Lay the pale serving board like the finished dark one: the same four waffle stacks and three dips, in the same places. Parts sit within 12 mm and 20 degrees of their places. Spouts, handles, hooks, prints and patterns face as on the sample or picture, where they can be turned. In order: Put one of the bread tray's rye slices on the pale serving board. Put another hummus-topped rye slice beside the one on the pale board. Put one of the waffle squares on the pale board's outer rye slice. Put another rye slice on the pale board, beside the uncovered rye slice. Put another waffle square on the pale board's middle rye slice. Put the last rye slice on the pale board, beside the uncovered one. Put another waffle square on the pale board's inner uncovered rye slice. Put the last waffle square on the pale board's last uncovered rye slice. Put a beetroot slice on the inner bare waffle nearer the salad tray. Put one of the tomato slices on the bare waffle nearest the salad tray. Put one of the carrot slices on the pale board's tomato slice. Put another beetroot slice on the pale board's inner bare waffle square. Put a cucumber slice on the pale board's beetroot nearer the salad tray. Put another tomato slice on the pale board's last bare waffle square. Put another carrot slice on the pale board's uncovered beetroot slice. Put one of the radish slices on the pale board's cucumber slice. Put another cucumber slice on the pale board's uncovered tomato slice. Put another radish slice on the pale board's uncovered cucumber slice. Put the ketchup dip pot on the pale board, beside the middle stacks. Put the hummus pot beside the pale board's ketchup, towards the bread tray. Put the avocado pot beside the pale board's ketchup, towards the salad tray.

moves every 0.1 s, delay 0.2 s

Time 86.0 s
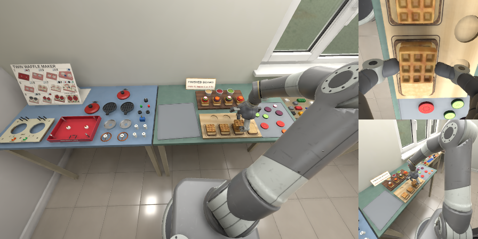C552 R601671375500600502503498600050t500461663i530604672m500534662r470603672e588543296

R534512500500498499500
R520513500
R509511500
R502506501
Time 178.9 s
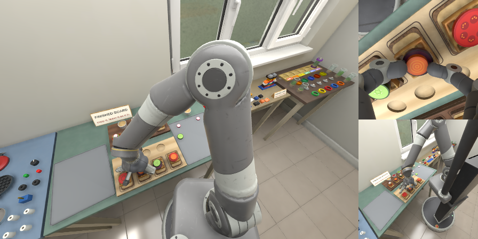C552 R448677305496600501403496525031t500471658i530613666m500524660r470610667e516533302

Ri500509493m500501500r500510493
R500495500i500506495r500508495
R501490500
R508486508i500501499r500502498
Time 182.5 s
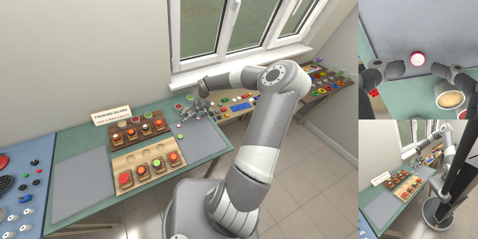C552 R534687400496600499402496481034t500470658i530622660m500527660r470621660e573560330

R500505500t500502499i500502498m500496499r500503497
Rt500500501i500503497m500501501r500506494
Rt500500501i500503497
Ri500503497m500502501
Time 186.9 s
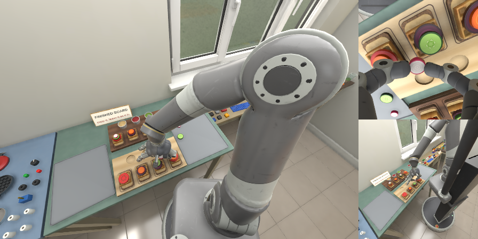C552 R472669317497600501401497511019t500477658i530610667m500519660r470616664e535526292

R497504496
R499501499
hold
R500500500500501500500
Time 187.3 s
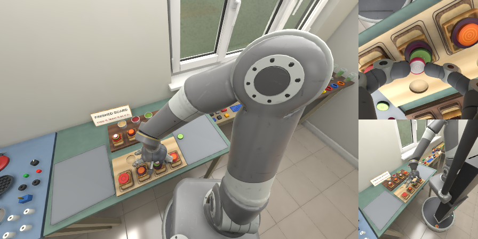C552 R469671313497600500401497512019t500477658i530610667m500519660r470616664e533527293

hold
hold
R500504500
R501508500
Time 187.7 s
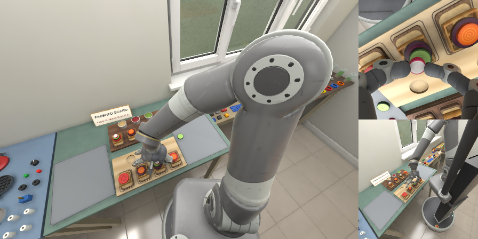C552 R469671313497600500401496513019t500477658i530610667m500519660r470616664e533527293

R500509500
R500507500m500496498
hold
hold
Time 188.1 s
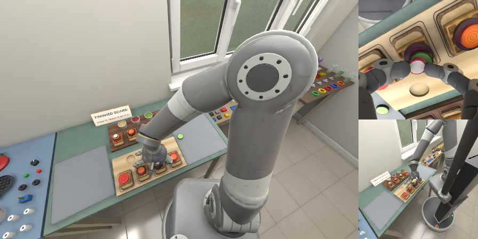C552 R469674313497600500401497512019t500477658i530610667m500519660r470616664e532528295

hold
Rt500501500m500498499
R500499501t500500499m500500501
Rt500498500m500502500
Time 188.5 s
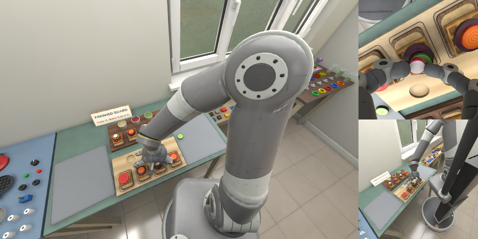C552 R469674313496600500401496512019t500477658i530610667m500518660r470616664e531528296

Rt500497500m500503500
Rt500495500m500505499
Rt500498500i500507495m500505500r500504497
Ri500510493r500506495
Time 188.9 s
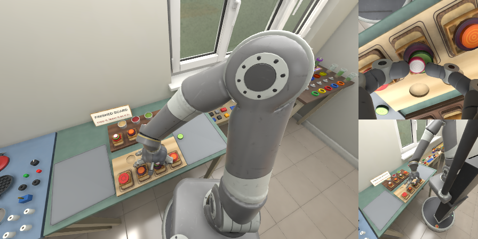C552 R469674314496600500401496512024t500474658i530610667m500521660r470616664e531528296

R500499500t500498500i500511492m500504500r500506495
R500494500t500492501m500509500r500505495
R501489501500498500500i500505496m500508500
R506485507500489500500t500494500e515497493
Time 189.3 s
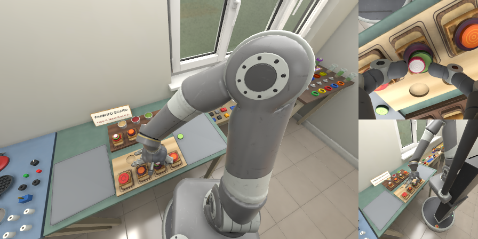C552 R469674314496600500401496512030t500472658i530620661m500525660r470622660e531528296

R510485515500479500500i500503498r500503497
R514490522500471500500r500503497
R516496526500466500500r500503497
R517499528500463500500
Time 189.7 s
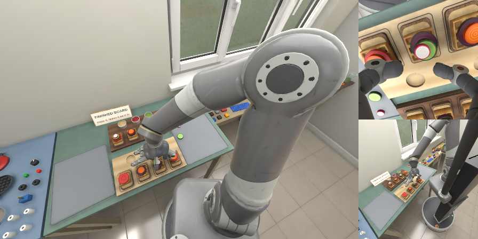C552 R472668318496600500401496490043t500466658i530625657m500532660r470619662e537526293

R517500528500462499500r500506494
R517500528500462499500
R517500527500462500500
R517500527501463500500
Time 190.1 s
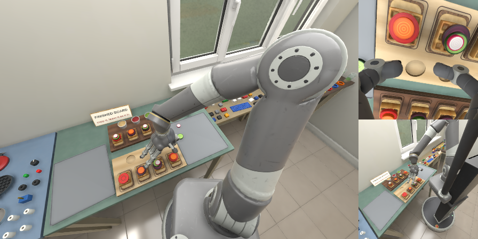C552 R481667332497600497426496432044t500465658i530625657m500532660r470618663e551532304

R517500527501463499500
R516501527501462499500
R517503528501462500500
R517506527500463500500
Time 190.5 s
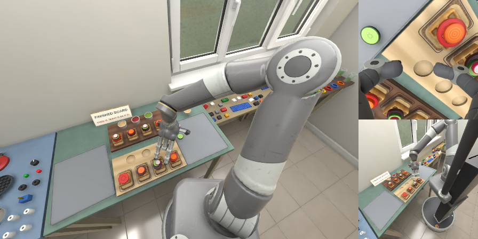C552 R488667342499600496468496405044t500465658i530625657m500532660r470619662e558537310

R517509527500463499500
R516514527501463499500
R516519526501464500500
R513527521501471500500e510523520
